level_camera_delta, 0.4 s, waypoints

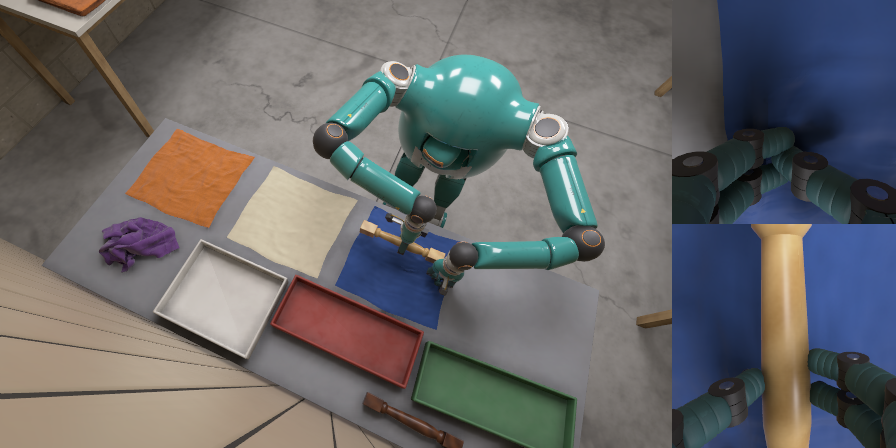R 241 1040 413, -1 100 0, 40 0 92, 24, tips 0 -19 144, 12 21 146, -12 22 147. L 355 1100 308, 0 100 0, -91 0 41, 0, tips 0 1 144, 12 -2 145, -12 -3 145. Base. Camera 1116, 2 91 42, 100 -2 0

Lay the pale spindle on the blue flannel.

R500500500500500500486t500513495i500490497m500488496 L509501496500500500500t500488493i500510495m500509496 B500500500
